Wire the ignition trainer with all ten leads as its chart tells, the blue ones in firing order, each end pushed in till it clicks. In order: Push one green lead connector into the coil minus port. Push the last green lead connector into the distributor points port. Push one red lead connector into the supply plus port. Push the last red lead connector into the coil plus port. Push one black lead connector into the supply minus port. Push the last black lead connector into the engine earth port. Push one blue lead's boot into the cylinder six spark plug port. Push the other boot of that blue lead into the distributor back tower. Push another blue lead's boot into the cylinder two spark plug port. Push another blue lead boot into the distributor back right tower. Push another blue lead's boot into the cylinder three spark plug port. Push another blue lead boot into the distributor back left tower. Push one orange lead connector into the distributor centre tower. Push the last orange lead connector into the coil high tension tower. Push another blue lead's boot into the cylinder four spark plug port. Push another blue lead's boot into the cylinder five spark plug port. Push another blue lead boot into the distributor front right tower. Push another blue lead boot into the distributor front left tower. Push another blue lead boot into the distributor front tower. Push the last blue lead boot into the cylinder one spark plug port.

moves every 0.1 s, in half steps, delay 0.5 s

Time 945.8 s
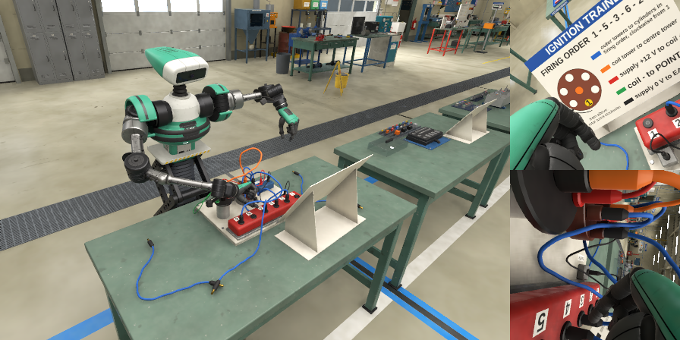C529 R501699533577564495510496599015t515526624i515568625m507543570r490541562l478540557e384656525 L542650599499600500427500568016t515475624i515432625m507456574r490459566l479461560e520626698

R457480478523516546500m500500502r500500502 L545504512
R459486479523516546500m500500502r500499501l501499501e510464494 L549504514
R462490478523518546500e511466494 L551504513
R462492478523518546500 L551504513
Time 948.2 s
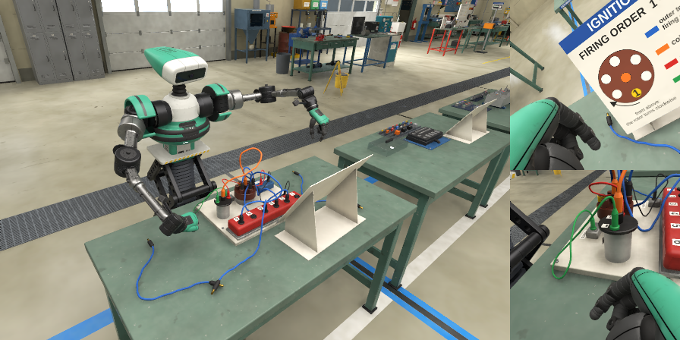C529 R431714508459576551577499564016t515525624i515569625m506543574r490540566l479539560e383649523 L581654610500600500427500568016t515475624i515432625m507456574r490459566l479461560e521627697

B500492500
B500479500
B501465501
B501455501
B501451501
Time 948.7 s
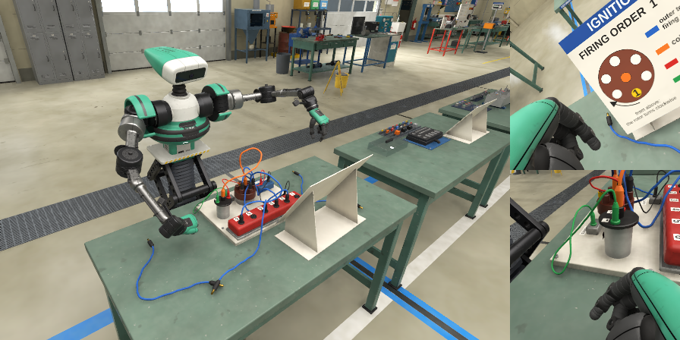C529 R431715508458576550576499564016t515525624i515569625m506543574r490540566l479539560e383650523 L581654610500600500427500568016t515475624i515432625m507456574r490459566l479461560e521627697

B500454501
B500463501
B500477500
hold
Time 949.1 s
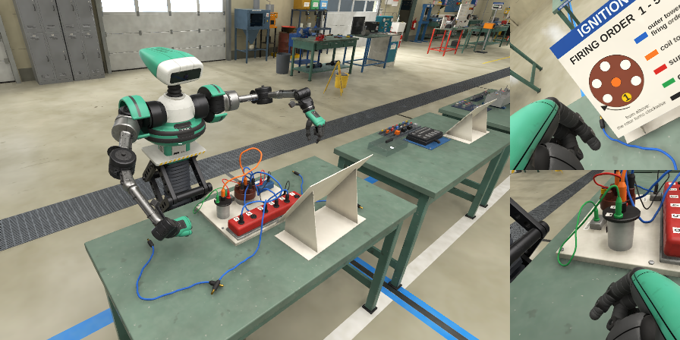C529 R421715500458576550576500565016t515525624i515569625m506543574r490540566l479539560e373650515 L571654602499600500426500568016t515475624i515432625m507456574r490459566l479461560e511627688

hold
hold
hold
hold
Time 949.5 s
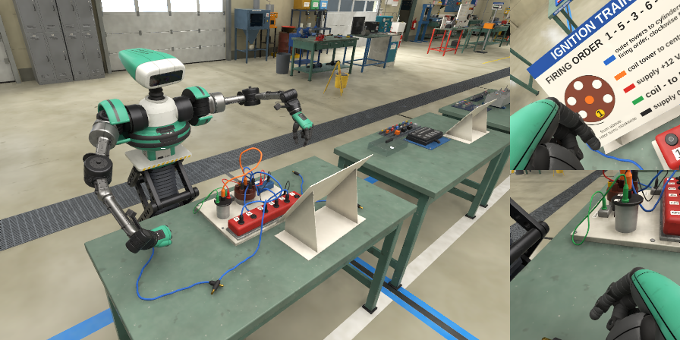C529 R408715490459576550576499565016t515525624i515569625m506543574r490540566l479539560e363650506 L558653591500600500426500568016t515475624i515432625m507456574r490459566l479461560e500627680

hold
hold
hold
hold
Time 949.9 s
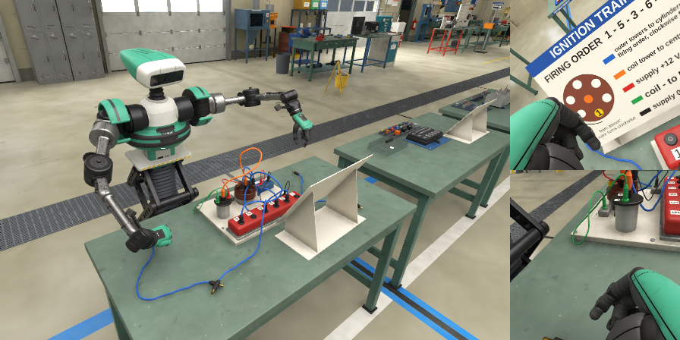C529 R409715490458576550576500565016t515525624i515569625m506543574r490540566l479539560e361650504 L559654592499600500426500568016t515475624i515432625m507456574r490459566l479461560e498627678

hold
R490514506500504500500
R481526511498506499500
R478532514498508499500
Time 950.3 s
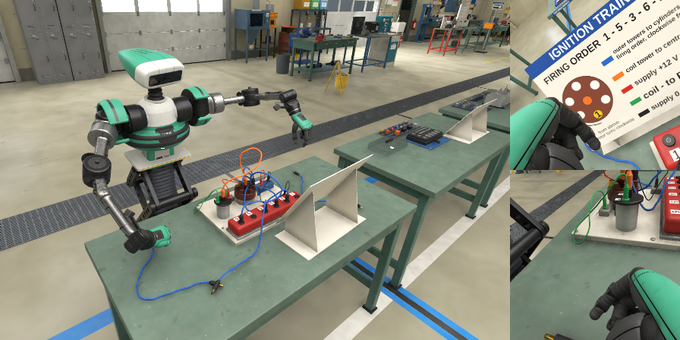C529 R408715490458576550576499565016t515525624i515569625m506543574r490540566l479539560e361650504 L558654592500600500426500568016t515475624i515432625m507456574r490459566l479461560e498627678

R482528514498508499500
R489518508500506500500
hold
R500500500
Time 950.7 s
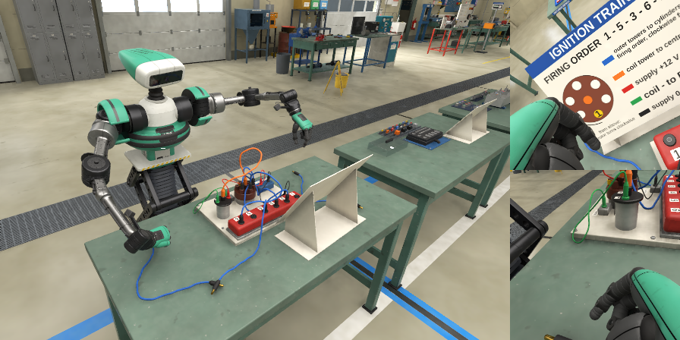C529 R407718491459576550578500563016t515525624i515569625m506543574r490540566l479539560e357651504 L558654592500600500426500568016t515475624i515432625m507456574r490459566l479461560e498627678

hold
R497500501
R496502503
R495504506
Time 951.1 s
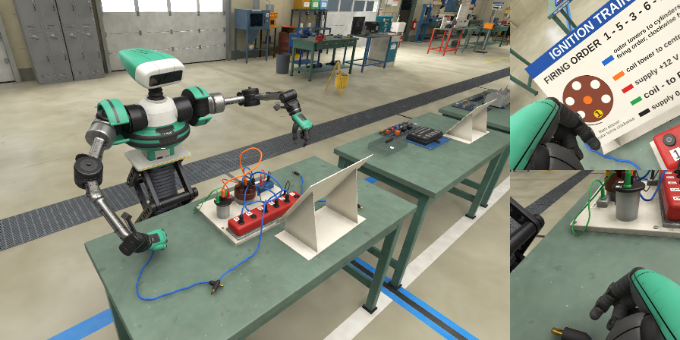C529 R404722493462577552580500560016t515525624i515569625m506543574r490540566l479539560e353652504 L558654592500600500426500568016t515475624i515432625m507456574r490459566l479461560e498627678

R494506508
R494506508
R495506506
R495506506
R495508506
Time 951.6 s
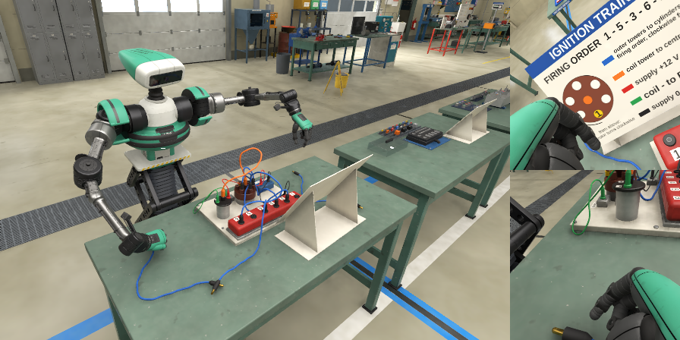C529 R404722493462577552580500560016t515525624i515569625m506543574r490540566l479539560e352652504 L558654592500600500426500568016t515475624i515432625m507456574r490459566l479461560e498627678

R495508506
R496508505
R496508505
R496510503
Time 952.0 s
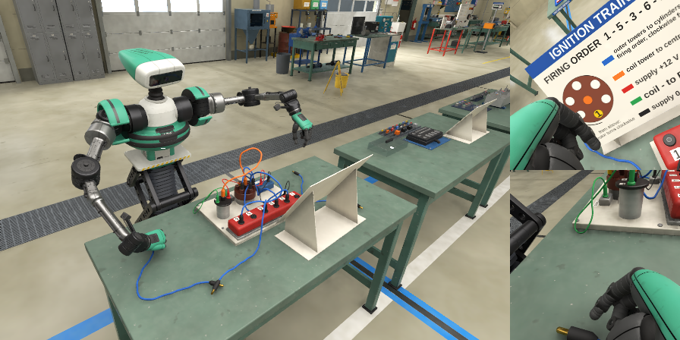C529 R403724495462577552580500560016t515525624i515569625m506543574r490540566l479539560e350652504 L558654592500600500426500568016t515475624i515432625m507456574r490459566l479461560e498627678

R499510502
R500510500
R500512500
R500512500
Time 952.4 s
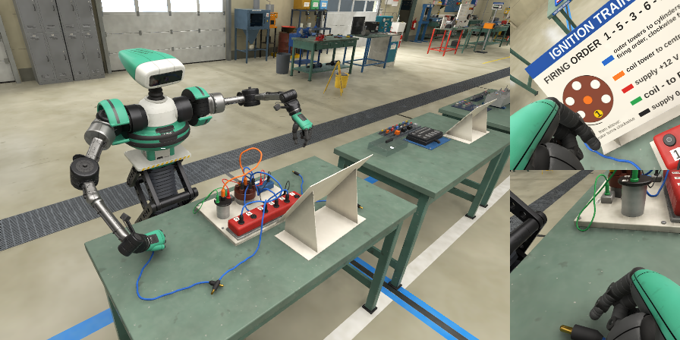C529 R402726496462577552580500560016t515525624i515569625m506543574r490540566l479539560e349653504 L558654592500600500426500568016t515475624i515432625m507456574r490459566l479461560e498627678

R500510500
R497498501
R497498501t499506499i500495499m500500499r500500499l500501499
Rt500511498i501490498m500500497r500500497l500500497
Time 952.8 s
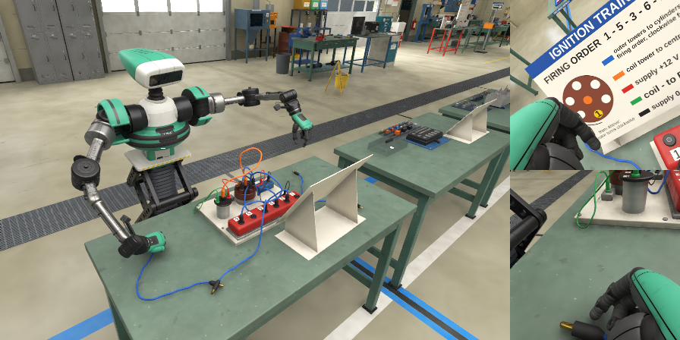C529 R402728496462577552580500560016t515525624i515569625m506543574r490540566l479539560e350654505 L558654592500600500426500568016t515475624i515432625m507456574r490459566l479461560e498627678

Rt501513497i502487497
Rt500510497i501490497m500500497r500500497l501500497
Rt500508498i501492498m500500497r500500497l501501497
Rt499500500i499500500m500500497r500500497
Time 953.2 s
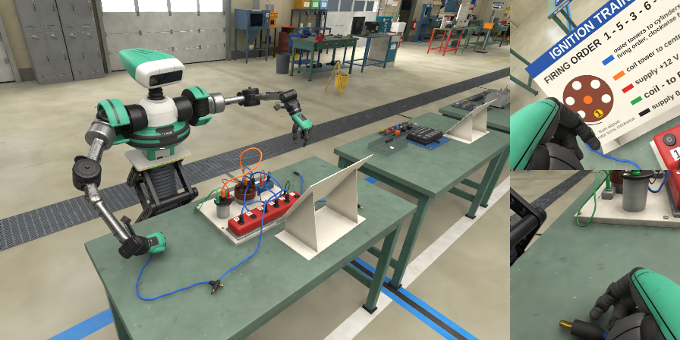C529 R402728496462577551580500560014t516526624i515568625m506543574r490540566l479539560e350655505 L558654592500600500426500568016t515475624i515432625m507456574r490459566l479461560e498627678

R500498500500498500500t500494502i499506502m500500497r500500497l500500498
Rm500501499r499501499
R500500500500496500500t500494501m500500502r499501502l500500502
R500504500500496500500t500495500i500503500r500500504l500500503
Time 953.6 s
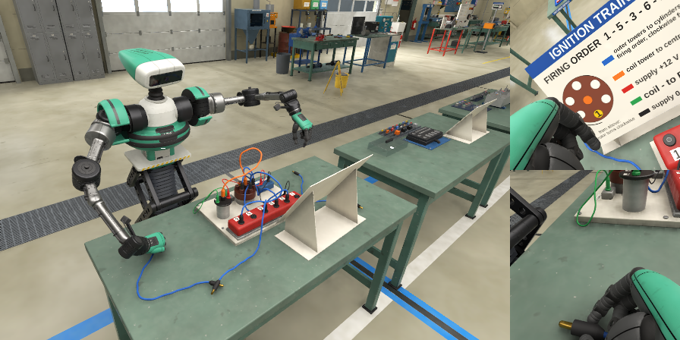C529 R402728496462577552580500560003t516534623i516561624m506543570r490540562l479539556e350655505 L558654592500600500426500568016t515475624i515432625m507456574r490459566l479461560e498627678

R502506501500496500500t499496500m500500502r500500503
Rm500500502r500500502l500500502
Rt498497500i499503500m500500502r500500502l500500502
R500500500m500500502r500500502
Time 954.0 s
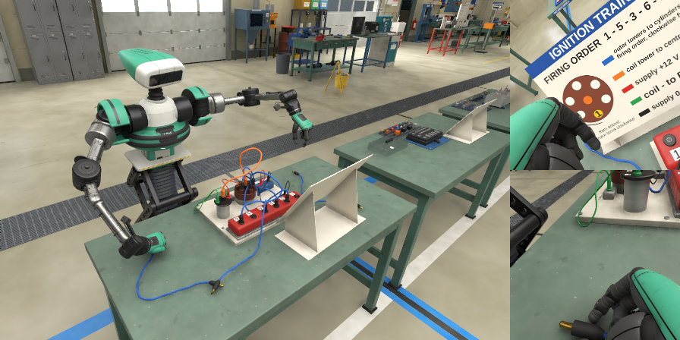C529 R402728496461577551580500561011t516529624i515566625m507544568r490540560l479539554e350655505 L558654592500600500426500568016t515475624i515432625m507456574r490459566l479461560e498627678

Rt497497501m500500502r500500502
Rt497497501i499502501m500500502l500500501
Rm500500502
hold
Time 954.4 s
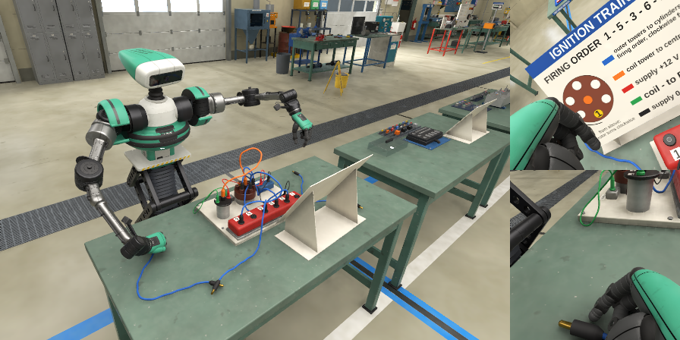C529 R402729496460577550578500563013t517527624i516567625m507543571r490540564l479539558e352655505 L558654592500600500426500568016t515475624i515432625m507456574r490459566l479461560e498627678

R498502499t497498500
Ri499501500
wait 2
R498502499
Rt497499500
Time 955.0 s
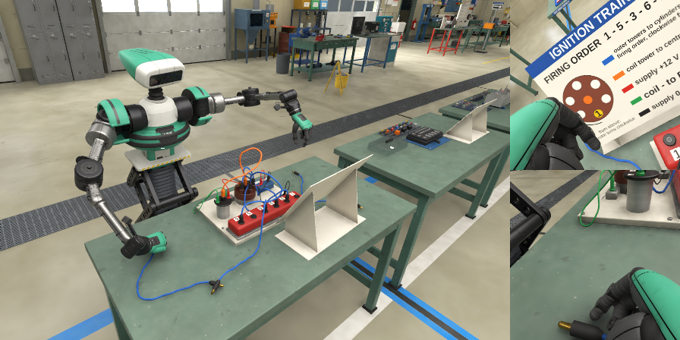C529 R402728496460577550578500563016t515525625i515569626m507543574r490540566l478539559e352655505 L558654592500600500426500568016t515475624i515432625m507456574r490459566l479461560e498627678

R499504497
R499508497i500499500
R498510499
Rt498502500i500496500
R496510498t499505500i500494500
hold
Rt499506499i500492499
Rt499505500i500491499
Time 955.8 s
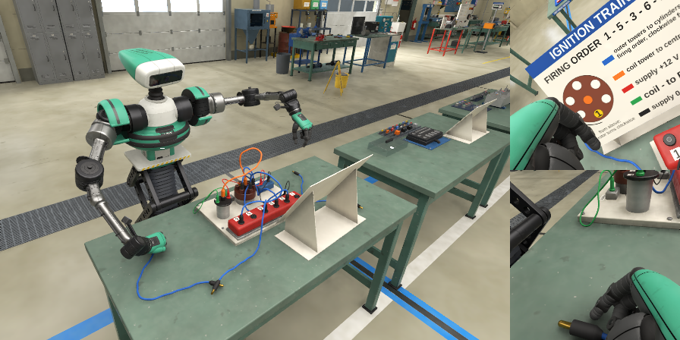C529 R402728496460577550578500562017t516525625i515569626m507543574r490540566l478539559e352655505 L558654592500600500426500568016t515475624i515432625m507456574r490459566l479461560e498627678

R496510500
R496510500t498504500i500493500
Rt498505500i500493500
Rt498506499i500493499
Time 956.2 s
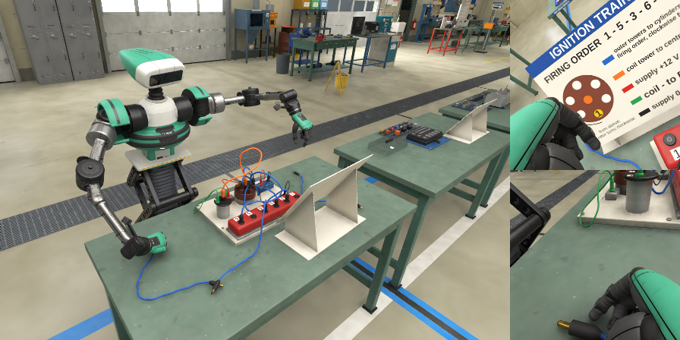C529 R402728496460577551578499563012t516528625i516568626m507543574r490540566l478539559e353655505 L558654592500600500426500568016t515475624i515432625m507456574r490459566l479461560e498627678

Rt499505498i501493497
Rt500513495i502485494m500500498r500500498l501500498
Rt501520492i504478491m500500497r500500497
Rt501522492i504478491m500500497l501500497
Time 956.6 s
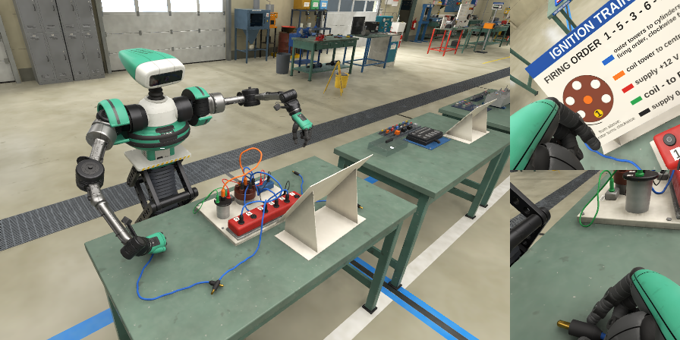C529 R402728496460577551578499562005t517532625i516561627m507543574r490540566l478539559e353655505 L558654592500600500426500568016t515475624i515432625m507456574r490459566l479461560e498627678

Rm500500497r500500497
Rt499519493i496477490m500500497r500500497l501500498
Rt501519493i490478490m500500497l501500498
Rt502519493i491477489m500500497r500500497l500500498
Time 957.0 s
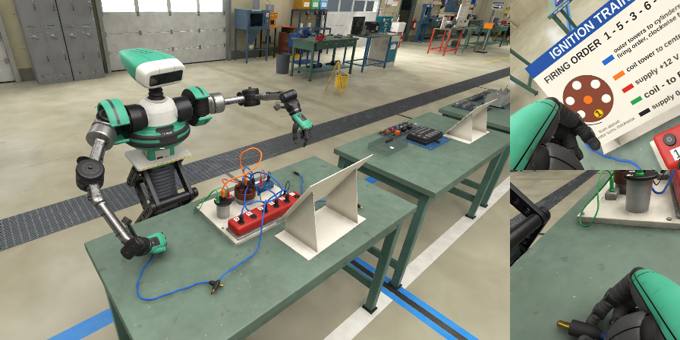C529 R402729496460577550578499562002t517534624i517559626m507543573r490540564l479539558e353655505 L558654592500600500426500568016t515475624i515432625m507456574r490459566l479461560e498627678

Rt503519493i499477490m500500497l500500498
Ri503479492m500500497r500501497l500500498
Rt503519494i503482493m500500497l500501498
Rt502518494i503483494
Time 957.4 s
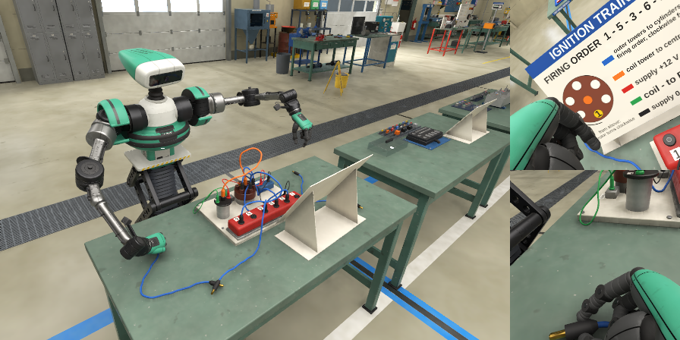C529 R402729496460577550578500562001t517535624i521559626m507543569r490540561l479539555e353655505 L558654592500600500426500568016t515475624i515432625m507456574r490459566l479461560e498627678

Rt502517494m500501498r499501499l500501499
Ri502484494l500501499
Rt501516495m500501499r500501499
Ri502485494r500501499l500501499
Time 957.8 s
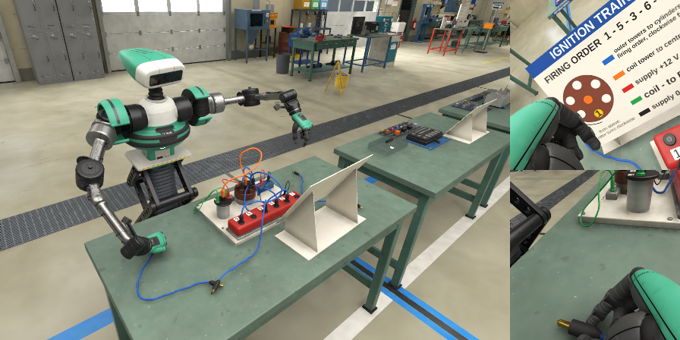C529 R402729496460577550578499562003t518533624i517558626m507543565r490541558l479540553e353655505 L558654592500600500426500568016t515475624i515432625m507456574r490459566l479461560e498627678

hold
hold
R500500500500500500500
hold
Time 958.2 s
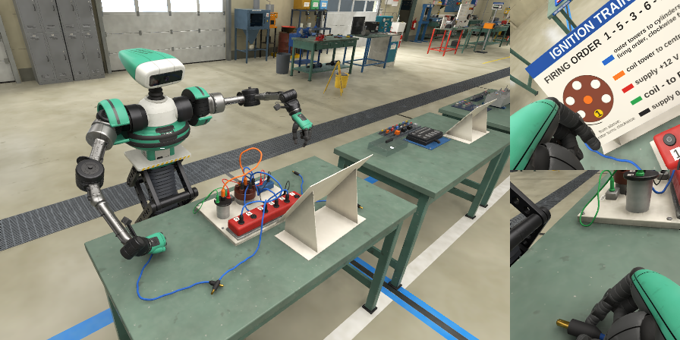C529 R402729496460577551578499562003t518533624i517558626m507544563r490541557l478541552e353655505 L558654592500600500426500568016t515475624i515432625m507456574r490459566l479461560e498627678

hold
hold
R500500500
hold
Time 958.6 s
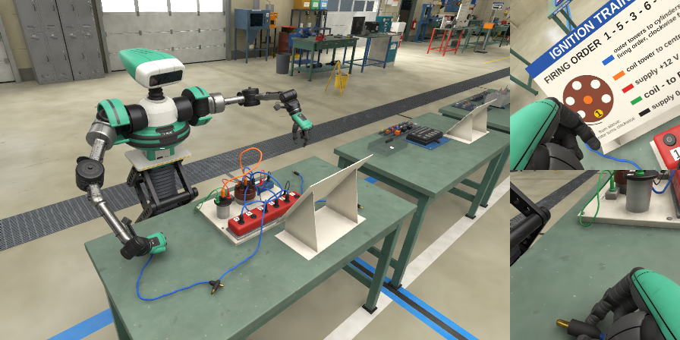C529 R402729496460576551578499563004t518533625i517558626m507545563r490542556l478542551e353655505 L558654592500600500426500568016t515475624i515432625m507456574r490459566l479461560e498627678

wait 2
Rt500513496i501488496r500501500
Rt500505499i500495499
Rt500499500i500501500r500499500
Rr500499500
Rt500499500i500502500
Rt500498500i500503500
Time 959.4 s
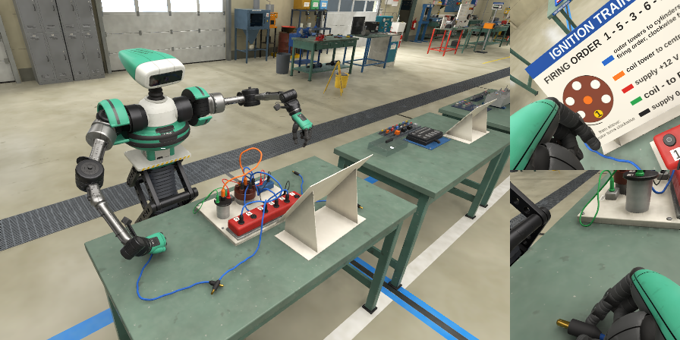C529 R402729496460576551578499563004t518533625i516558626m507545563r490542556l478542551e353655505 L558654592500600500426500568016t515475624i515432625m507456574r490459566l479461560e498627678

Rt500495500i500507500m500500501r500500501l500500501
Rt499492499i499510499m500500504r500500503l500498504
Rt497492499i498510499m500499504r500499504l500499503
Ri498508499m500500506r500499507l501498505
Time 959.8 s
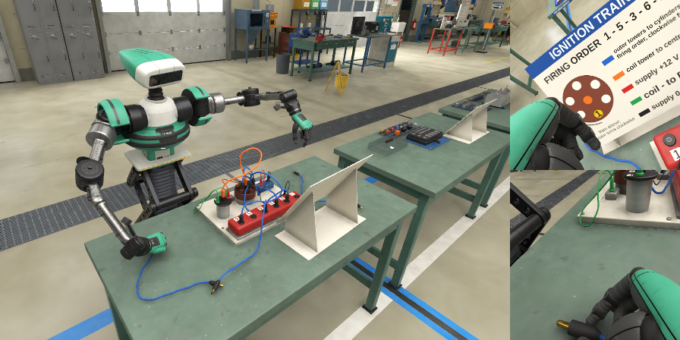C529 R402729496460576551578499562006t518531625i516559626m507545563r490542556l478542551e353655505 L558654592500600500426500568016t515475624i515432625m507456574r490459566l479461560e498627678

Rt496496500m499500506l500500503
Rt498501500i500500501m499500507r500499505l501499505
Rt499505500i501497501m500499504r500500502
Rt499511498i501491499m500500499r500500499l501500500
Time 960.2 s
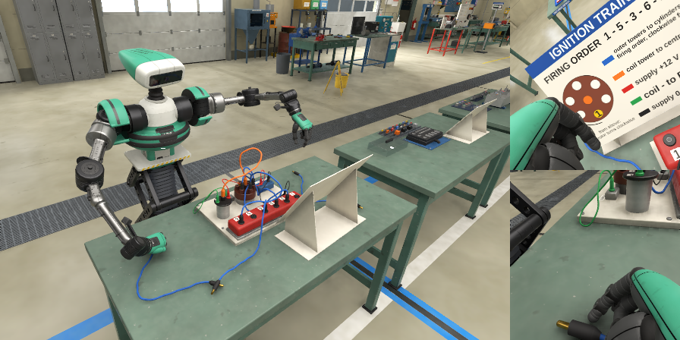C529 R402729496460576551578499562017t517524624i516568625m507544566r490541559l478540554e353655505 L558654592500600500426500568016t515475624i515432625m507456574r490459566l479461560e498627678

Rt500516497i502486497m500500497r500500497l501500497
Rt500514497i501487497m500500497
R497502501500502500500m500500497r500500497l501500498
R493506501t500501500i500499500m500500497r500500497l500500498
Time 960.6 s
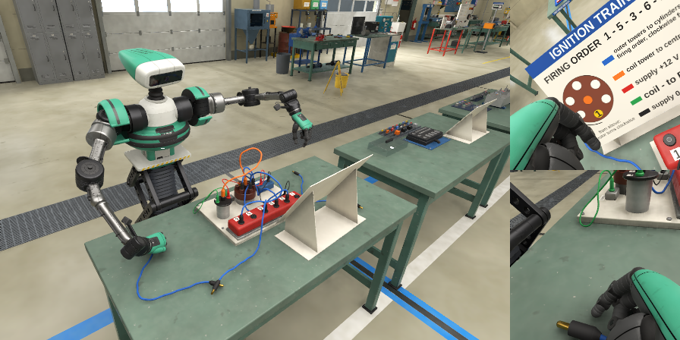C529 R402728496460576551578499562019t516523624i515572625m506543573r490540565l479539559e353655505 L558654592500600500426500568016t515475624i515432625m507456574r490459566l479461560e498627678

R491510500500504500500t499496501i499503501m500500497l500500498
R493512501t499495502i500504501m500500497r500501498l500501498
R493514501499502502500t498494502i499504501m500500499l500501500
Rt498495502i499502501m500500502r499501501l500500501
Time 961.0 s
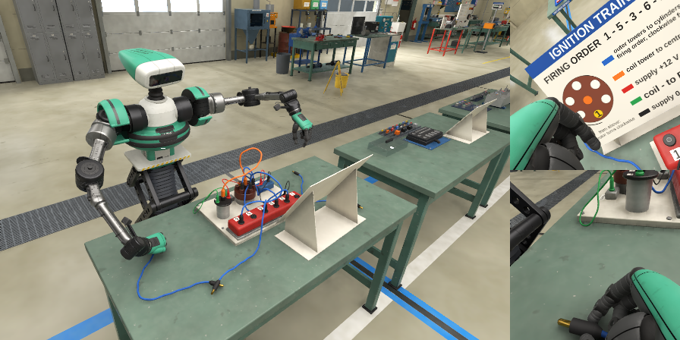C529 R402729496460577551578499562003t516535622i516562624m506543570r490540562l479539556e352655505 L558654592500600500426500568016t515475624i515432625m507456574r490459566l479461560e498627678

R495516502t498500500i500497499
Rt498505498i500492498m500501500r500501500l500500499
Rt499508498i501491498m500501497r500501498
Rt499509498m500500497r500501497l501501498
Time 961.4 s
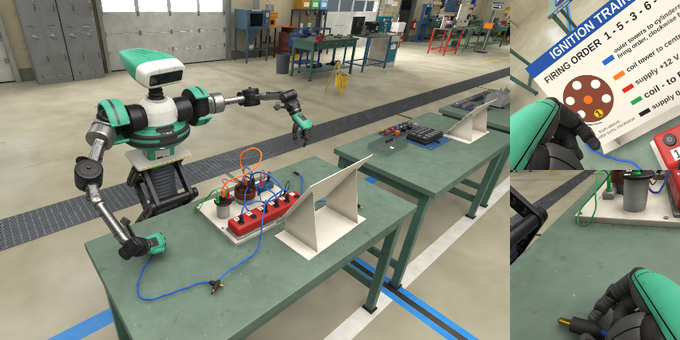C529 R402729495462577552580499560004t517535623i516563624m506544566r491541559l479540554e351656505 L558654592500600500426500568016t515475624i515432625m507456574r490459566l479461560e498627678

Ri501491498m500500497l500501498
Rr500501498l500501498
R492514503
Rt498509497i500490497m500501499r500501498
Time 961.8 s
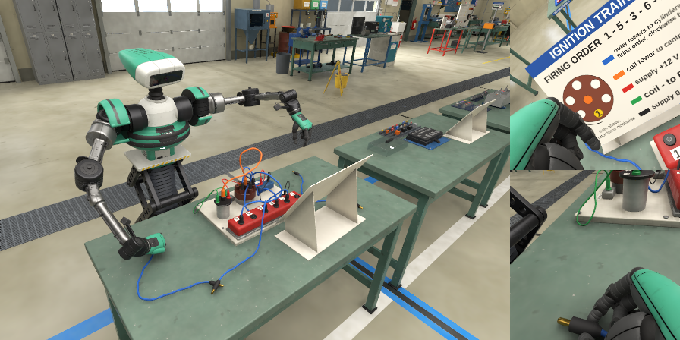C529 R402729496462577552580499560003t518535622i517562624m506544567r490542560l478540554e352656505 L558654592500600500426500568016t515475624i515432625m507456574r490459566l479461560e498627678

hold
R499500497500500500500
hold
hold
R499502502
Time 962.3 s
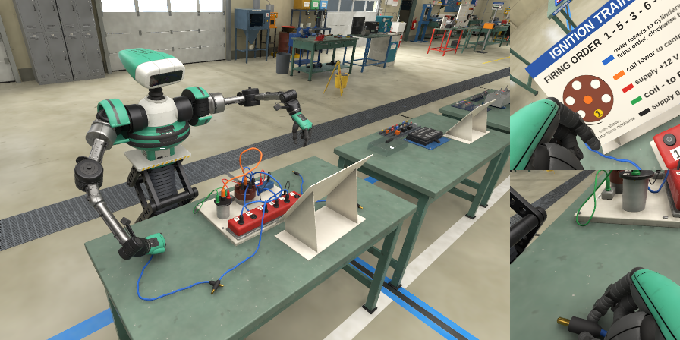C529 R402729496462577552580499560003t518536623i517562624m506545564r490543556l478541551e352656505 L558654592500600500426500568016t515475624i515432625m507456574r490459566l479461560e498627678

R500500500
hold
R500500500
hold
hold
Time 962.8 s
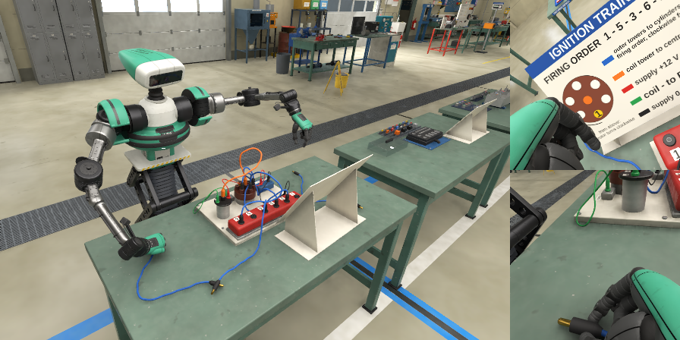C529 R402729495462577552580499560003t516536623i516562624m506545563r490543556l478541551e351656505 L558654592500600500426500568016t515475624i515432625m507456574r490459566l479461560e498627678

Rt500505499i501494499
Rt501500500i500499500
Rt500499500i500501500
Rt500498500i500502500
Rt500498500i500502500
Ri500502500
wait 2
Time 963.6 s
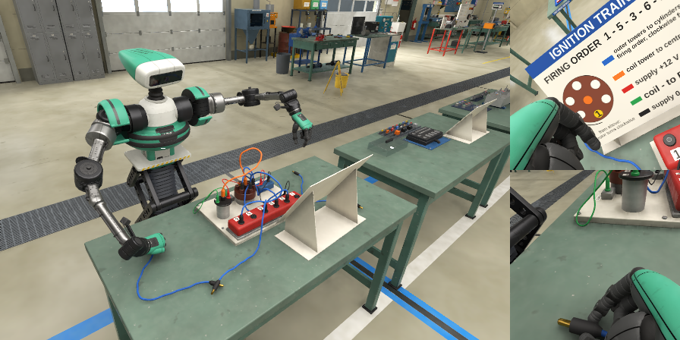C529 R402729495462577552580499560004t517535623i516563624m506545563r490543556l478541551e351656505 L558654592500600500426500568016t515475624i515432625m507456574r490459566l479461560e498627678

hold
Rt499499500
hold
hold
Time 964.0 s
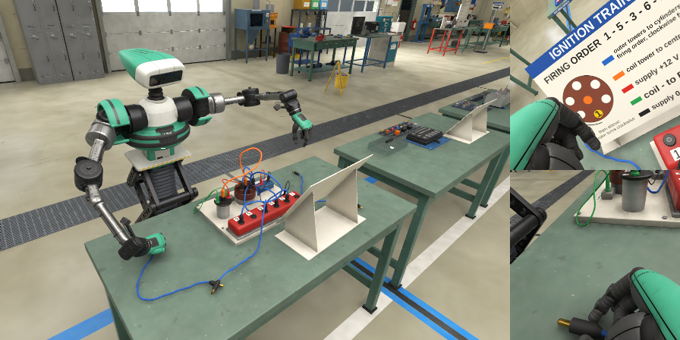C529 R402729495462577552580499560007t517533623i516565624m506545563r490543556l478541551e351656505 L558654592500600500426500568016t515475624i515432625m507456574r490459566l479461560e498627678

R496508505i499501500
R492514507499498502500
R492518507499496502500t499499500
R493520506
R493522506t498499500
R491522505t497497501i499505502m500498511r500497510l501498508
Rt497499502i499503503
hold
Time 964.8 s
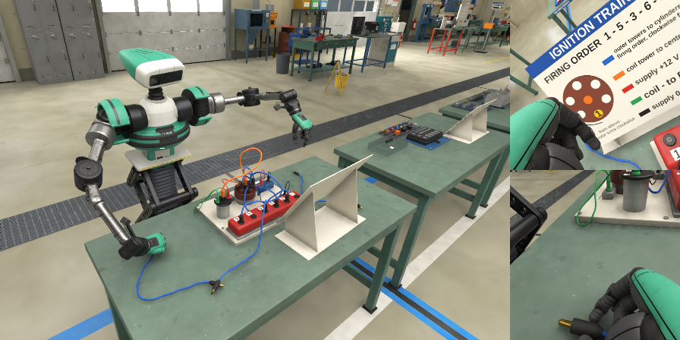C529 R402729496461577551579499561007t517533623i516564623m506545563r490543556l478541551e352656505 L558654592500600500426500568016t515475624i515432625m507456574r490459566l479461560e498627678

Rt497500501i499502502
Rt496503500i499500501
Rt496499500i499499501
hold
